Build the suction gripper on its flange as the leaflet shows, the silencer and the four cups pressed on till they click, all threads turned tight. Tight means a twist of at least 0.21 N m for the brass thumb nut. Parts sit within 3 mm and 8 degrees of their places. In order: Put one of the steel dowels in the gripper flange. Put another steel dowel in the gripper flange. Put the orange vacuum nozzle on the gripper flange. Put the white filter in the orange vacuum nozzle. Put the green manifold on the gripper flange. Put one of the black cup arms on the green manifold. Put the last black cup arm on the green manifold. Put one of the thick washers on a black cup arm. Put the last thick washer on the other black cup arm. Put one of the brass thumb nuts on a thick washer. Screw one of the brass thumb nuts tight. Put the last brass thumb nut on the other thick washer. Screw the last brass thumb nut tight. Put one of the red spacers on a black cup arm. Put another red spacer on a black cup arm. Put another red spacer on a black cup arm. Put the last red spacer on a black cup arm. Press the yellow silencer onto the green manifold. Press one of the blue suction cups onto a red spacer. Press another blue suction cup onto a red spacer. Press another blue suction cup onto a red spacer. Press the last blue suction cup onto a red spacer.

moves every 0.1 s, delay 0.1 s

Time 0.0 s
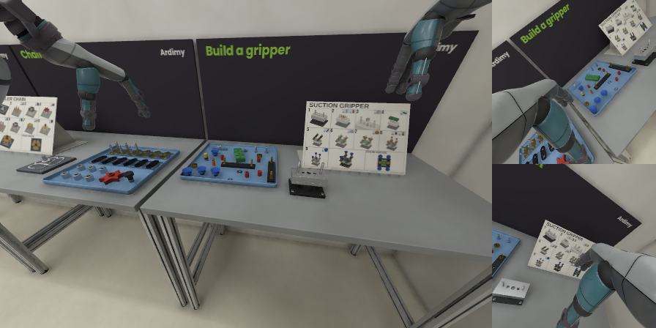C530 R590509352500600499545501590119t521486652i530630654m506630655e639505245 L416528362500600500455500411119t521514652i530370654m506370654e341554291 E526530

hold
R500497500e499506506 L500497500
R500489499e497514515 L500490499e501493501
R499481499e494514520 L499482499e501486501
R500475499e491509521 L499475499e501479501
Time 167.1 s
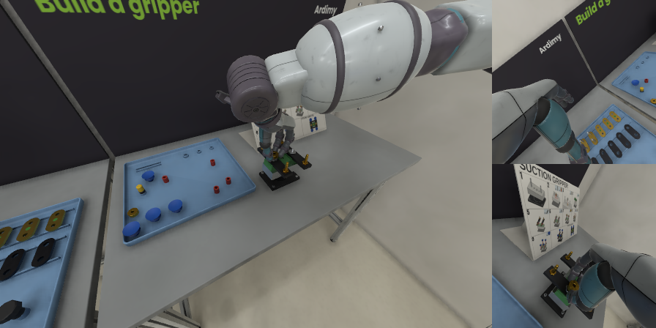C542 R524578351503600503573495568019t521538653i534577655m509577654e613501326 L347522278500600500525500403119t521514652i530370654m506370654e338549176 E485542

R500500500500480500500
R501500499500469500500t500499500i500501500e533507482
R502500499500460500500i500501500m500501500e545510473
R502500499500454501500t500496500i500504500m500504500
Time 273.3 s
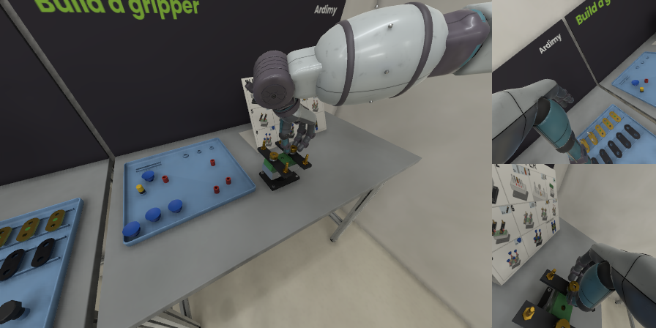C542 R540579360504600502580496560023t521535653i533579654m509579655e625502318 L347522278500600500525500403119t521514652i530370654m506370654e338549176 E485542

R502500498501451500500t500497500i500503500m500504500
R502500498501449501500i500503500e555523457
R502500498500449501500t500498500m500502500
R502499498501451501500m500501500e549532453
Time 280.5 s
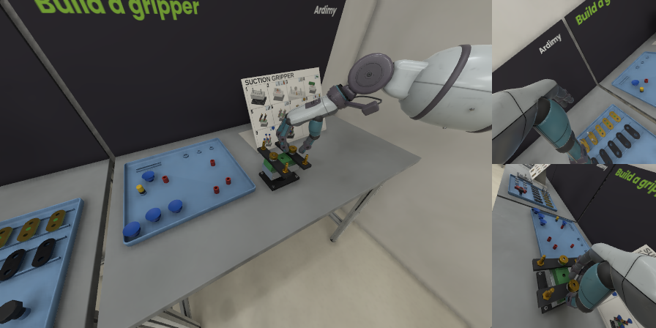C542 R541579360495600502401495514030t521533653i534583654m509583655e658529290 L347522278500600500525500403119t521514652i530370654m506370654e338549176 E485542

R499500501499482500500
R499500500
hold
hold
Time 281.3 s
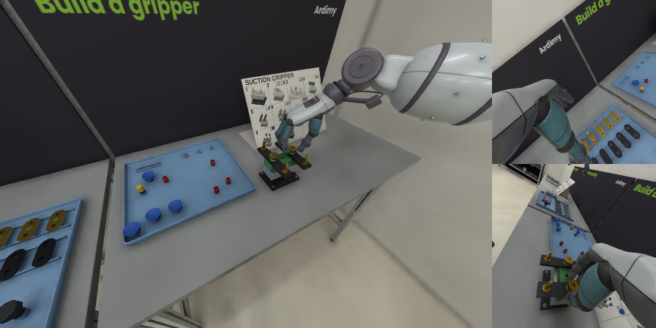C542 R541579360495600500400495502023t521537653i534581654m509580655e657529293 L347522278500600500525500403119t521514652i530370654m506370654e338549176 E485542

R500500499500512500500t500505500i500496500m500499500
R501500499500519500500t501504499i500499500m500498499e507497487
R500500499500527500500t502510497i499497499m500495498
R500499499500532500500t503515495i499494498m499491496
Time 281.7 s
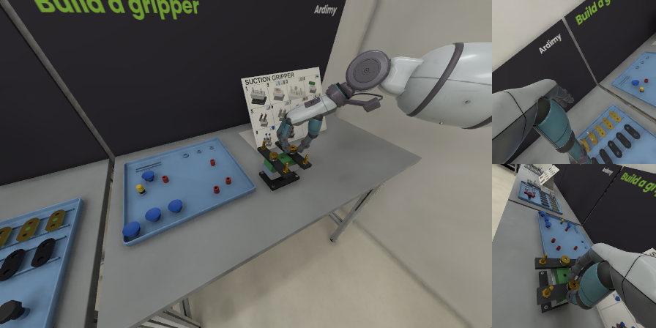C542 R541579360496600500404496529020t521539653i534580655m509579655e660528288 L347522278500600500525500403119t521514652i530370654m506370654e338549176 E485542

R500499499501534500500t503516495i499493498
R499499499501535500500t502516495i499491497m499490496
R499499499501535501500i498492498m500491497
R499499499501536500500
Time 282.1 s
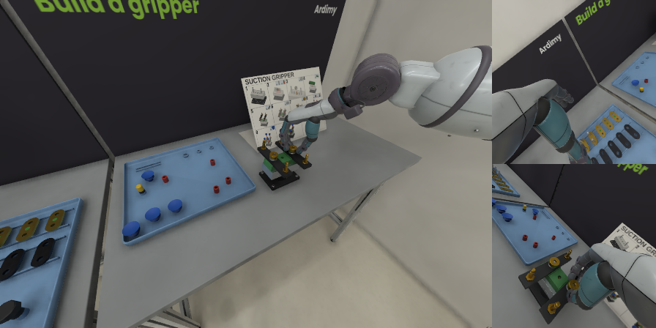C542 R541579360497600502431496572018t521540653i534579654m508578654e662529284 L347521278500600500525500403119t521514652i530370654m506370654e338549176 E485542

R499499499501537500500
R498499500500539500500
R498499500500542500500
R498499500500544499500e470480539
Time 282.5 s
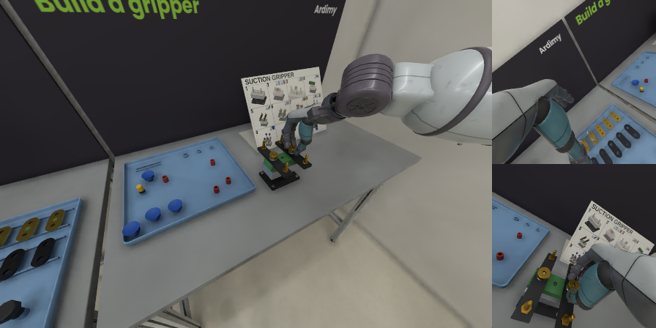C542 R541579360498600503482496598018t521540653i533579654m509577654e656526292 L347521278500600500525500403119t521514652i530370654m506370654e338549176 E485542

R498499501500547498500
R498499501500549498500e453475550
R498499502499550498500e448476549
R498499502499550498500e446473544
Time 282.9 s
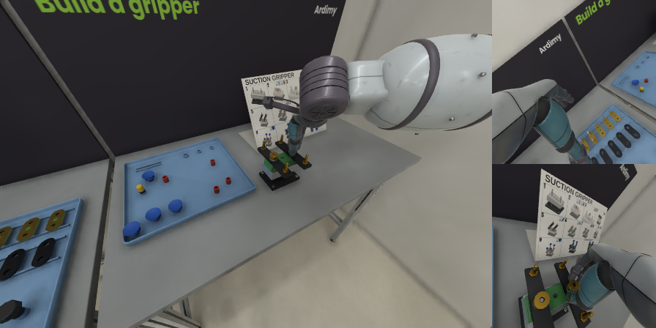C542 R540579360500600504551497586018t521539653i533578654m509577654e639517311 L347522278500600500525500403119t521514652i530370654m506370654e338549176 E485542

R499500502499550498500e444465536
R499499503499549498500e446459527
R500499503499542498500e458467518
R500499502499531498500e469475511
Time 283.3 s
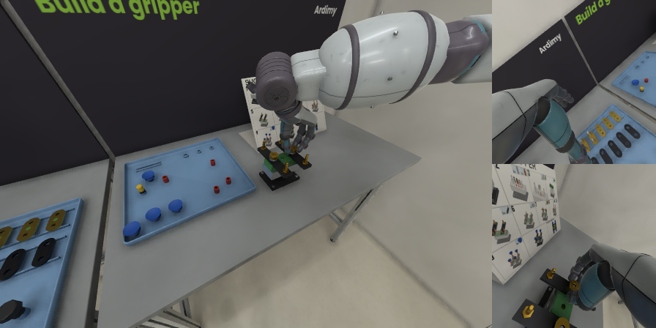C542 R540579360502600502594497534018t520539653i533578654m509577654e620503322 L347522278500600500525500403119t521514652i530370654m506370654e338549177 E485542

R501499502499517498500
R501499502499506499500
hold
hold
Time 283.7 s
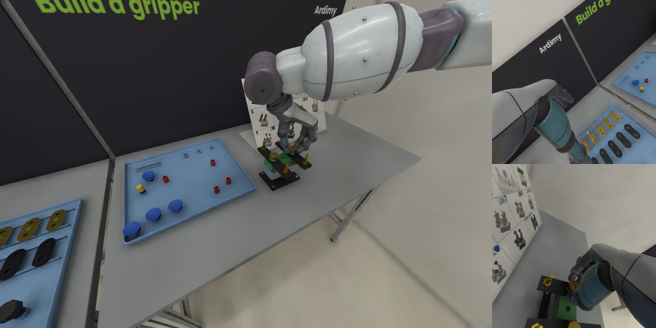C542 R540579360504600501598496519018t519538653i533577654m509577654e616500323 L347522278500600500525500403119t521514652i530370654m506370654e338549177 E485542

R500499501499498500500t503514496i500496499m500494498
R501499501499496500500t501505499i500498500m500498499e500497498
R501499501500489500500t500499500i499500500m500500499e504496495
R500499500500479500500i500501500m500501500
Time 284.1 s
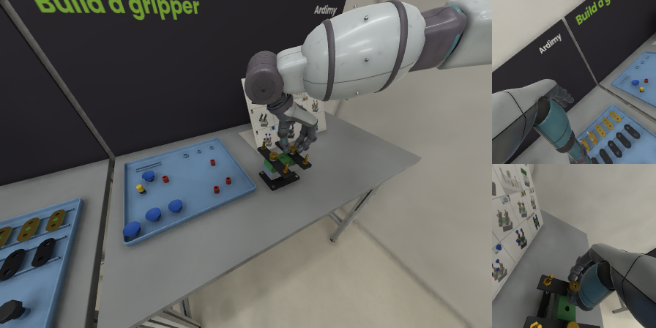C542 R540579360504600501596496527020t519537653i533577654m509577654e617499322 L347522278500600500525500403119t521514652i530370654m506370654e338549176 E485542

R501500499500468500500t500500499i500501500m500501500
R501500499500458500500t500500499i500501500m500501500e534505478
R501500498501451500500t500498500i500503500m500503500
R502499497501448500500t499497500i500504500m500504500e555519461
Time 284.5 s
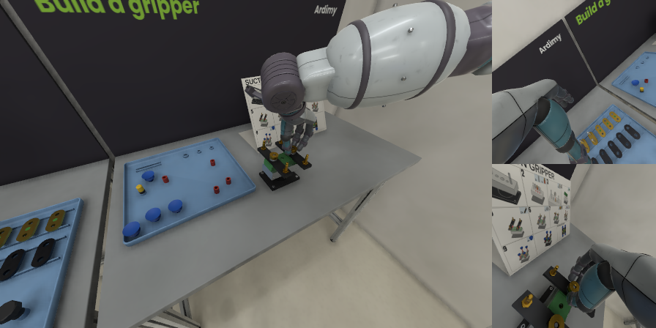C542 R540579360503600503566496575024t520535653i533579654m509579654e630502314 L347522278500600500525500403119t521514652i530370654m506370654e338549176 E485542

R503500498501448501500i500502500
R502500499500450501500t501498500i500501500e554531454
R502500499500453501500i500501500m500501500
R501500499501456502500
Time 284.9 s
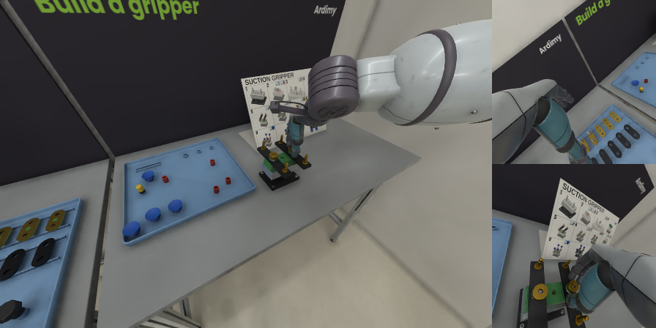C542 R541579360502600504498496600029t520532653i533582654m509583654e651513297 L347522278500600500525500403119t521514652i530370654m506370654e338549177 E485542

R501500500501459502500t501500500
R502500501500461502500e524532472
R502500501500463502500
R502501501499464501500
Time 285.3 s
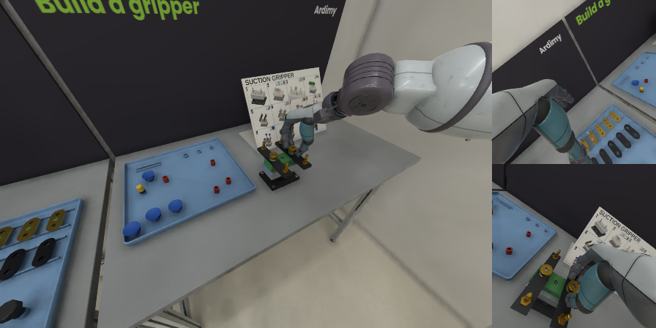C542 R541579360499600504443496582030t521533653i533583654m509583654e661525286 L347522278500600500525500403119t521514652i530370654m506370654e338549177 E485542

R501500501500465501500
R501500502500466502500e501510500
R501500502499467501500
R500501502499466501500
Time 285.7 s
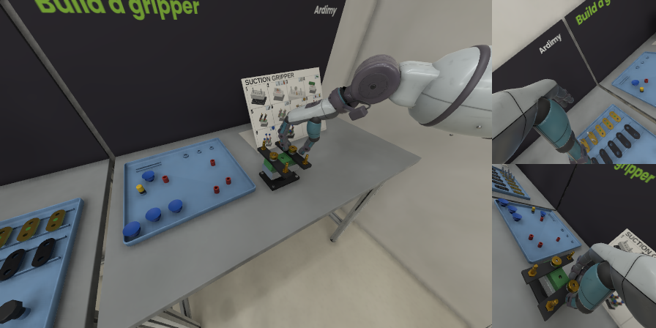C542 R541579360497600503410496544030t521533653i533583654m509583654e661528286 L347522278500600500525500403119t521514652i530370654m506370654e338549177 E485542

R499500502499464501500
R499500501499464500500
R499500501499468500500
R499501501498473500500
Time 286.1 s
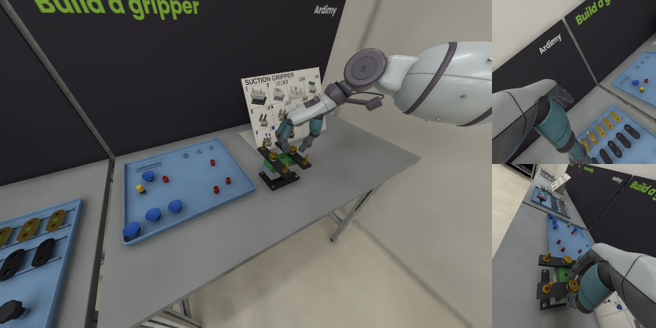C542 R541579360495600501400495495030t521533653i533583654m509583654e656528294 L347522278500600500525500403119t521514652i530370654m506370654e338549176 E485542

R499500500498484500500
R499499500499494500500
hold
hold
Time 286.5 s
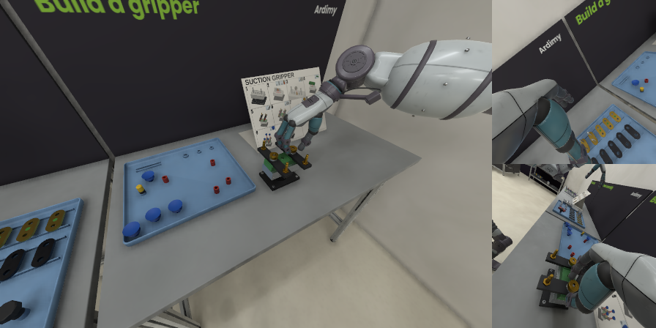C542 R541579360495600499402495480030t521533653i533583654m509583654e653528297 L347522278500600500525500403119t521514652i530370654m506370654e338549177 E485542

R500501500500501500500t500501500m500499500e500496499
R500501500500503500500t500504500i501496500m500495500
R500499500500504500500
R500499499500505500500t500504500i500496500m500495500
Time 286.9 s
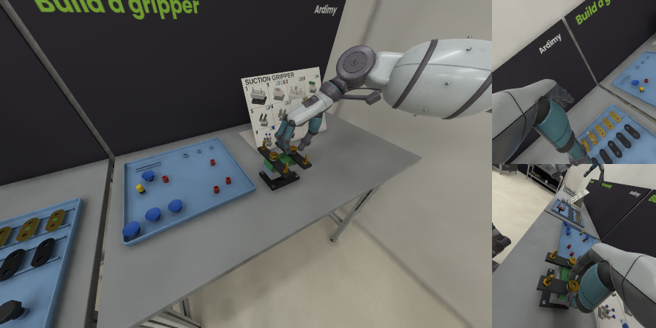C542 R541579360495600499401495485024t521536653i534580654m509579655e654526296 L347522278500600500525500403119t521514652i530370654m506370654e338549176 E485542

R500500500500511500500t500503500i500495500m501500500
R501500500500518500500t500503500m500501500
R501500499500527500500t501505499i499498499m500497499
R501500499500534500500t502517495i498492497m499489496
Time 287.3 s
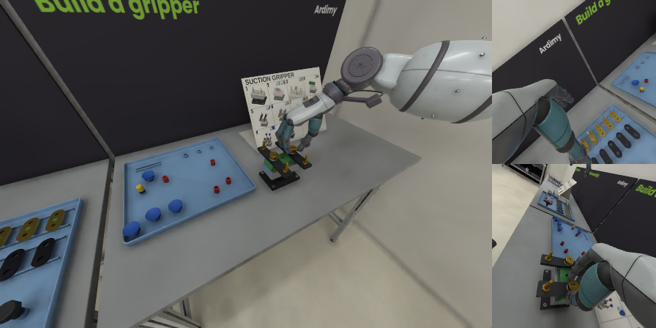C542 R541579360496600500401496510021t521538653i534578655m509580655e657528291 L347522278500600500525500403119t521514652i530370654m506370654e338549176 E485542

R501500499500536501500t504528490i497486495m499484494e514503478
R500499499501535501500t504529488i498484494m499484493
R500499499501534500500t504529489i497483494m499484493
R500499499501534500500
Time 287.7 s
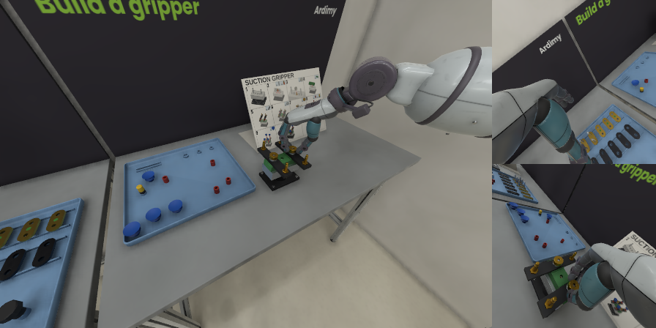C542 R541580360497600502423496563017t522541652i534578654m509577654e661529285 L347522278500600500525500403119t521514652i530370654m506370654e338550177 E485542

R499499499501534500500t503529489
R500499499501535500500e494501509
R500499500500538500500
R500499500500541500500
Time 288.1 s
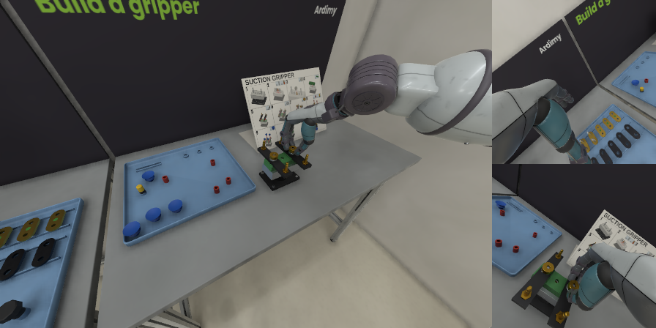C542 R541579360498600503460496591017t522540652i533578654m508577654e660528288 L347522278500600500525500403119t521514652i530370654m506370654e338549176 E485542

R499499500500543499500
R499499501500544499500
R499499501501537499500
R500499501501527499500e472484528
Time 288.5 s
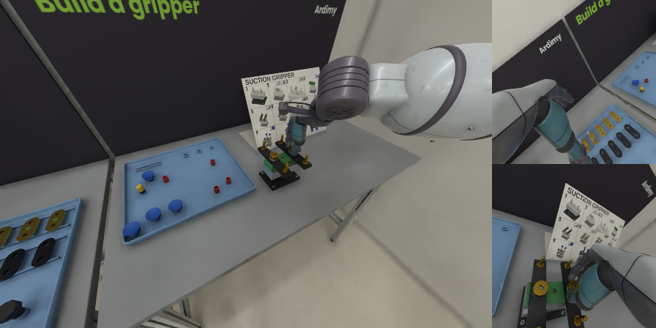C542 R541579360499600504519496598017t522540652i533577654m508576654e649524303 L347522278500600500525500403119t521514652i530370654m506370654e338549176 E485542

R500499501500515499500
hold
hold
R501499501499508499500
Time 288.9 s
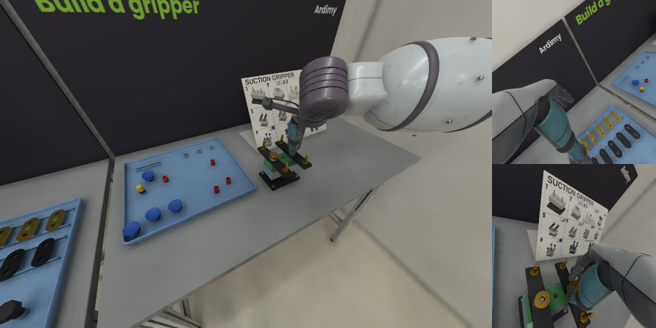C542 R540579360501600504532496595017t522540652i533577654m508576654e644521307 L347522278500600500525500403119t521514652i530370654m506370654e338549176 E485542

R501499501499516499500
R500499501500521499500e479490519
R500499501500523500500
R500499501500519500500t501530488m500486494
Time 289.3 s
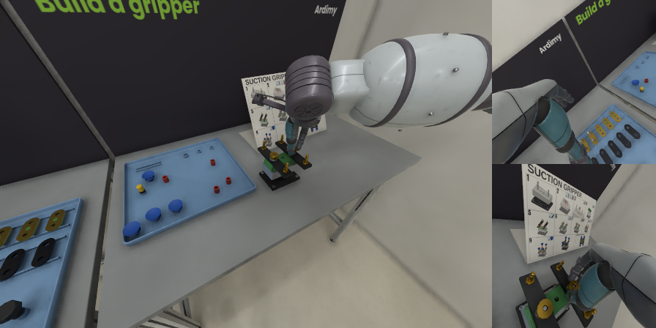C542 R540579360502600504557496582017t522540653i533577654m508576654e637518314 L347522278500600500525500403119t521514652i530370654m506370654e338549176 E485542

R500499501499514499500e485488511
R500499501499508499500
hold
R501499500
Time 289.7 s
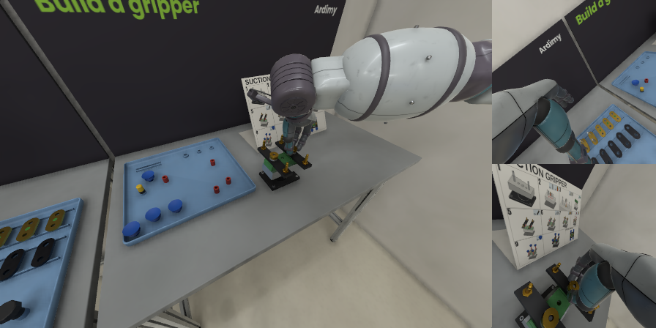C542 R540579360503600503568496573017t520539652i533576654m509577654e632515317 L347522278500600500525500403119t521514652i530370654m506370654e338549176 E485542

hold
R501499500500501500500
R501499500500507500500e493486502
R500499501499515500500e484479507
R500499501499521500500e479475509
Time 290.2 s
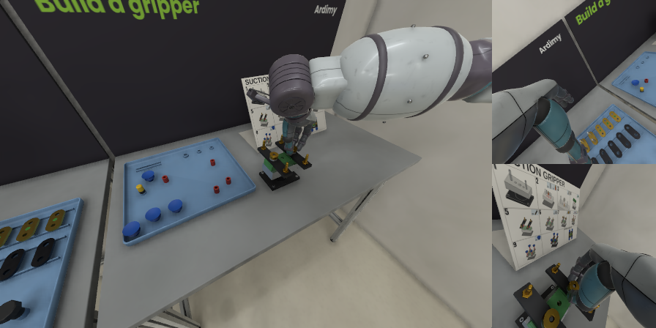C542 R540579360503600504573496568017t520539652i533576654m509576654e629511318 L347522278500600500525500403119t521514652i530370654m506370654e338549176 E485542

R500499501499523500500e478480510
R501499501499519500500
R501499501499514499500t505531488i498486495e486490506
R501499500500508499500
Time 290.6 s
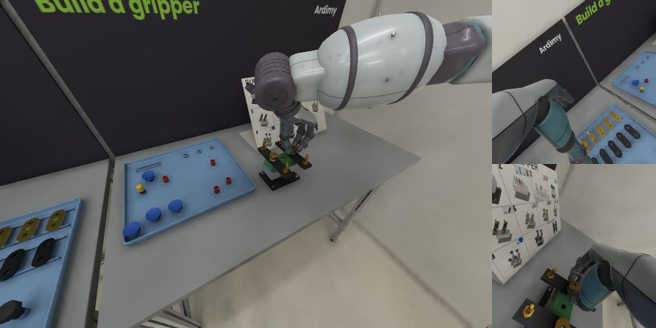C542 R540579360504600502591496542017t519539652i533575654m509577654e621505322 L347522278500600500525500403119t521514652i530370654m506370654e338549176 E485542

hold
hold
R501499500499499500500t504524492i498490497m499488495
R501499500499496500500t501508498i499497499m500496499
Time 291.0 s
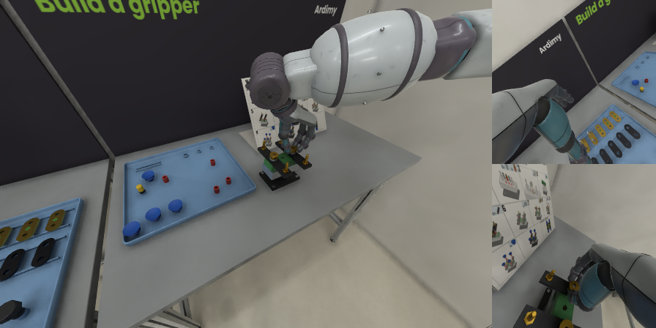C542 R540579360504600502592495540017t519539652i533576654m509577654e620504322 L347522278500600500525500403119t521514652i530370654m506370654e338549176 E485542

R501499500500489501500t500499500i500501500m500501500
R501500500500482501500e515499489
R501500499500472500500i500501500m500501500
R501500498500463500500t499501500m500501500
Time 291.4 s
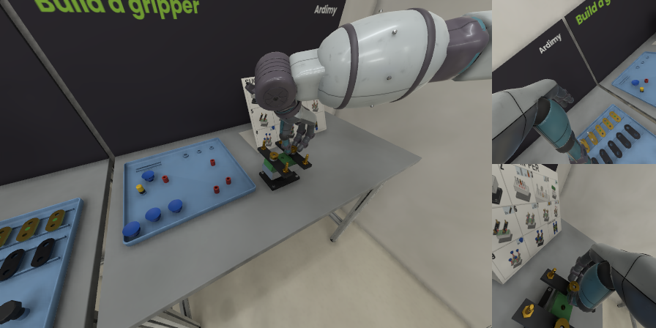C542 R540579360504600503582496557021t520536653i533577654m509578655e626504318 L347522278500600500525500403119t521514652i530370654m506370654e338549176 E485542

R502500498500456500500t499499500i500503500m500503500e544515468
R502500498500453501500t500496500i500505500m500506500e551528462
R502500498500452501500t501496500i500506500
R502501499501452501500t502498500i500503500m500503500
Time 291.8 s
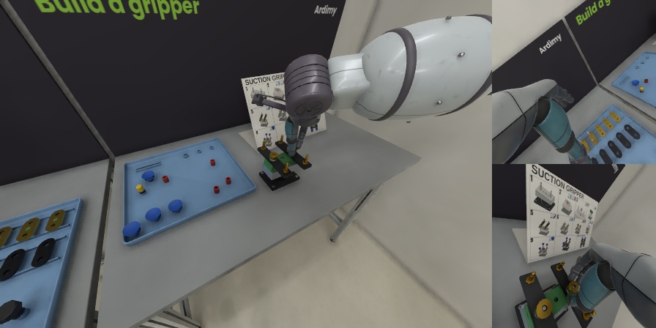C542 R540579360502600503532496595028t519534653i533581654m509582655e645514304 L347522278500600500525500403119t521514652i530370654m506370654e338550177 E485542

R502500500501453502500
R502500499500455502500
R502500500500458502500m500499499
R501500501500462502500e517512475
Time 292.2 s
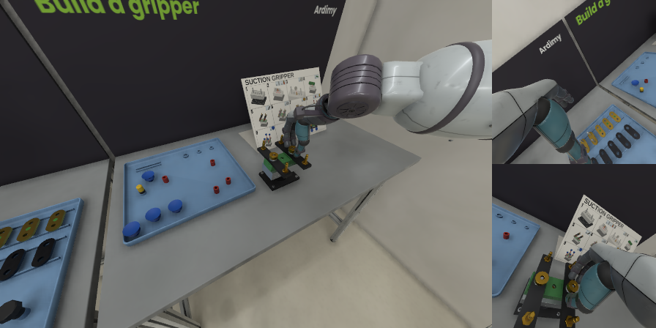C542 R541579360500600503466497594031t521532653i533583654m509584655e659525289 L347522278500600500525500403119t521514652i530370654m506370654e338550177 E485542

R501500501500465502500m500499500
R500500501500469502500
R500500501500476502500
R500499501500487502500
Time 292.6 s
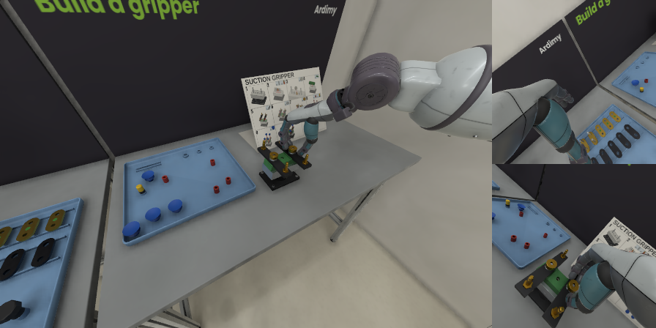C542 R541579360498600503426496567030t521533653i533583654m509583654e662527284 L347522278500600500525500403119t521514652i530370654m506370654e338549176 E485542

R500500501500495501500
hold
hold
R500501500500502500500t501501500m500498500
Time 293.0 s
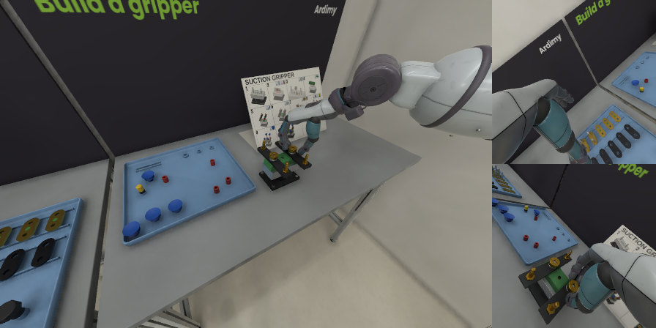C542 R541579360496600503421495561030t521533653i533583654m509583655e662528284 L347522278500600500525500403119t521514652i530370654m506370654e338549176 E485542

R500501500500503500500t501504500i500497500m500495500
R500501500500504500500m500495500
R500500500500505500500t500504500i500497500m500495500
R500500499500513500500t500503501i500496501m500499500
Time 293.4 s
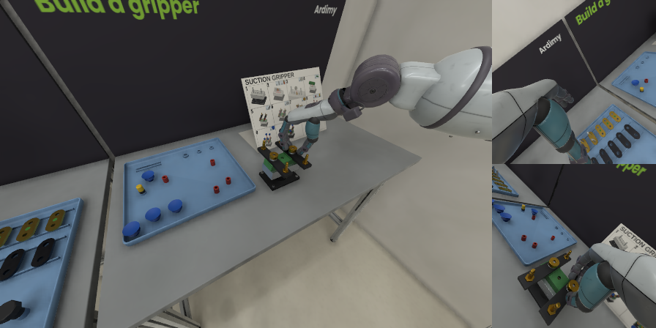C542 R541579360497600503424495565024t522536653i533581654m509579655e662528284 L347522278500600500525500403119t521514652i530370654m506370654e338549176 E485542

R499500499500521500500t500503500
R499499499500524500500t500504499i500499500m500496499e495493506
R499499500500525500500t501516495i499493497m499489496
R499500500500526500500t503527490i498488495m499484493
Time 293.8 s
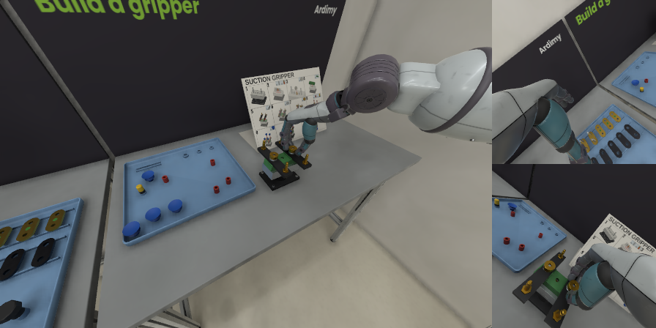C542 R541579360497600503446496584021t521538653i534579655m509578655e660526286 L347522278500600500525500403119t521514652i530370654m506370654e338549176 E485542

R499500499500525500500t504531488i498486495m499483492
R499499500500520500500t504531488i498485495m499482492
R499499500500514499500
R500499500501508499500e494493507
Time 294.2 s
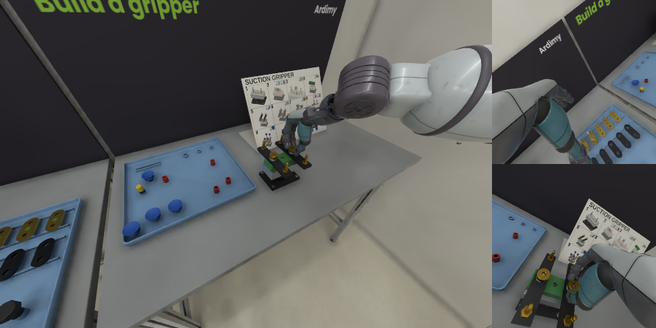C542 R541579360498600504476496597017t521540653i534577654m509577654e657523291 L347522278500600500525500403119t521514652i530370654m506370654e338549176 E485542

Ri497486495
R500499500500500500500
hold
hold
